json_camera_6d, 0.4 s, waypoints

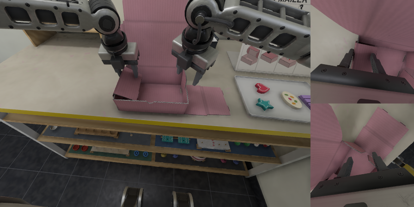R 108 -92 420, 8 42 90, 69 63 -35, 58. L -102 -112 477, 7 42 90, 99 4 -10, 50. Base. Head 5 50. Camera 369, 0 -64 -77
{"right": {"position": [0.108, -0.092, 0.420], "rotation": [0.719, -0.653, 0.236, 0.690, 0.631, -0.354], "gripper": 0.058}, "left": {"position": [-0.102, -0.112, 0.477], "rotation": [0.081, -0.906, 0.416, 0.994, 0.045, -0.096], "gripper": 0.050}, "base": [0.000, 0.000, 0.000], "head": [0.088, 0.872]}

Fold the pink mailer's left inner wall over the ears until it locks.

{"right": {"position": [0.107, -0.096, 0.411], "rotation": [0.892, -0.411, 0.187, 0.448, 0.754, -0.480], "gripper": 0.077}, "left": {"position": [-0.102, -0.112, 0.478], "rotation": [0.081, -0.906, 0.416, 0.994, 0.045, -0.096], "gripper": 0.050}, "base": [0.000, 0.000, 0.000], "head": [0.090, 0.870]}
